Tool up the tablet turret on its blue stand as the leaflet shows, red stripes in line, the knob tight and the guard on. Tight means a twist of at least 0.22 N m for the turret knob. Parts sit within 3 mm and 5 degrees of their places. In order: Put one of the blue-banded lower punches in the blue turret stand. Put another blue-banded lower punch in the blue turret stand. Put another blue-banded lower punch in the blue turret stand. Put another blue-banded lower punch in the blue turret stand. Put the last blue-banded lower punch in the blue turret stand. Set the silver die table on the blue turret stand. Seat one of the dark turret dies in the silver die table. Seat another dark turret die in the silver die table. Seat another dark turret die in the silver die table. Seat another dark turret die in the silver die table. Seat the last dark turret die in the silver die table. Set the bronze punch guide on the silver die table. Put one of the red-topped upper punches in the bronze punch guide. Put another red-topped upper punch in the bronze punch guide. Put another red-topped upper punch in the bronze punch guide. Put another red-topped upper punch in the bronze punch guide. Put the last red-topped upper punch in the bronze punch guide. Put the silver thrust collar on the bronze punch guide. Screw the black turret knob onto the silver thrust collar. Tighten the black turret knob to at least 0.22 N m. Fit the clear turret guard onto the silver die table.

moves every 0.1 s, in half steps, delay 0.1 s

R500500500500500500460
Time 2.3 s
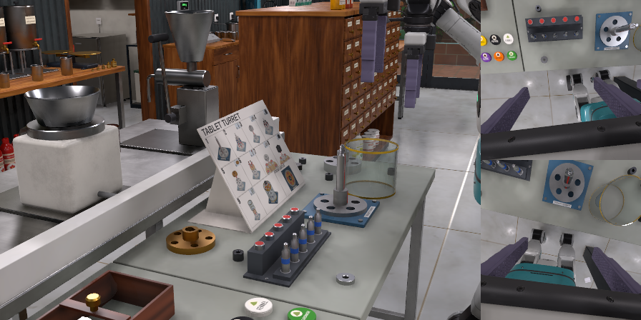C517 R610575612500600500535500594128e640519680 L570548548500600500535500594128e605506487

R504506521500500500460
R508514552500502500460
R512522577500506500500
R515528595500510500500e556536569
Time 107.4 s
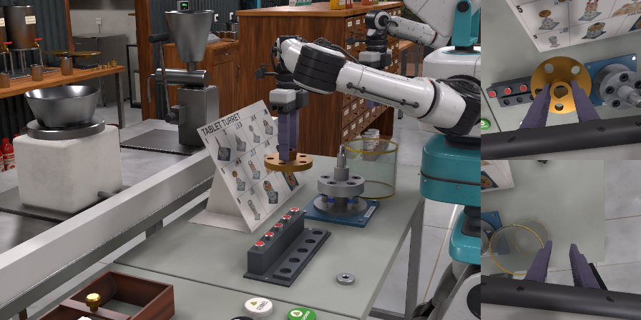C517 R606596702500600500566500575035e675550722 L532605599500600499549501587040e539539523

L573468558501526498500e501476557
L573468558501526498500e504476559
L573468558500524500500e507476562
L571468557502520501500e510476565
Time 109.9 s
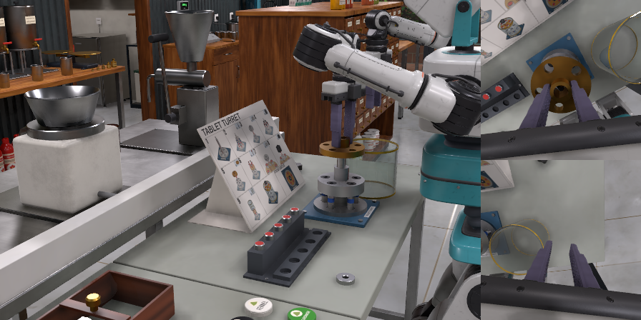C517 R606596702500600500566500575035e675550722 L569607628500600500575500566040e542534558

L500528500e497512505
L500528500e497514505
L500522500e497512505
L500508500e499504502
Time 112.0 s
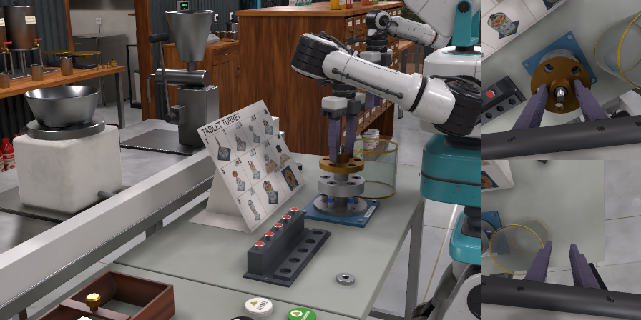C517 R606596702500600500566500575035e675550722 L569617628500600500575500566054e541538559

L501476498
L499456497
L496440495
L482442480
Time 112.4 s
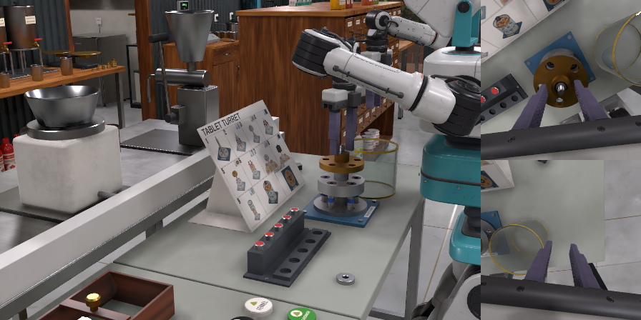C517 R606596702500600500566500575035e675550722 L569610628500600500575500566054e541536558

L465458458
L449486441e489498430
L440514433500500500500e487512422
L436534428e487524417
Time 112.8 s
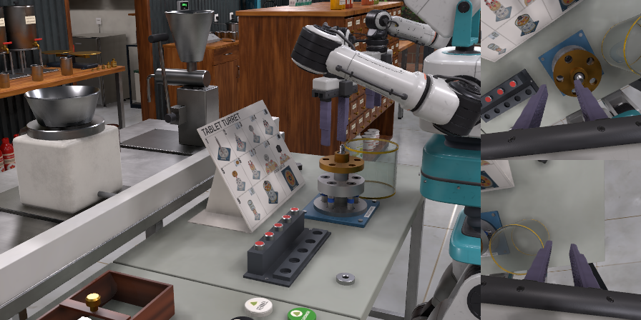C517 R606596702500600500566500575035e675550722 L560603618500600501575500566054e540533548

L436540428
L436540428
L437542429
L441548432
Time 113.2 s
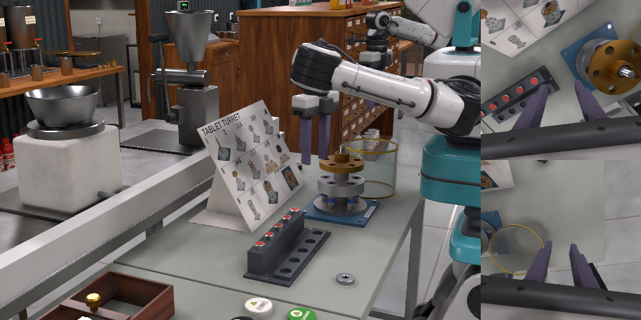C517 R606596702500600500566500575035e675550722 L546612602500600501575499566054e538540529

L444556438
L456562453
L474560470e503522476
L488542486
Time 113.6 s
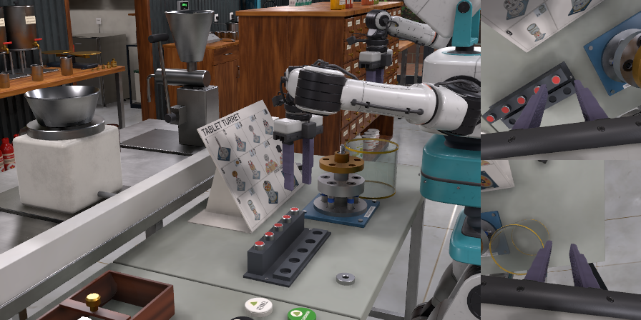C517 R606596702500600500566500575035e675550722 L535625590501600500575499566054e538549516

L495516497
L498504499
L500500500
L500500500500502500480
L500516500
